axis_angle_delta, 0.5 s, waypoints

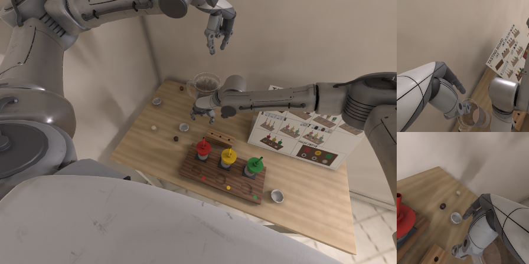R 527 160 135, -1 -1 -100, -4 100 -1, 44, tips 12 10 134, 16 92 135, 7 47 80, -11 44 71. L 584 136 453, 0 0 -100, -86 50 0, 12, tips 15 -31 134, 17 -71 135, 7 -47 80, -11 -44 71. Base. Head 21 58. Camera 121 26 727, 49 18 -85, 35 -94 0

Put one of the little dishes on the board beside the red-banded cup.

right position: 0.3 10.4 -5.7; rotation: 0.04 -0.04 -1.00 8.6; gripper: 4.4; thumb: 0.0 -0.1 0.0; index: 0.0 0.0 0.0; middle: -0.1 0.0 0.0; ring: 0.0 0.0 0.0
left position: 0.0 0.0 0.0; gripper: 1.2; thumb: 0.0 0.0 0.0; index: 0.0 0.0 0.0; middle: 0.0 0.0 0.0; ring: 0.0 0.0 0.0
base: 0.0 0.0 0.0
head: -0.1 -0.2
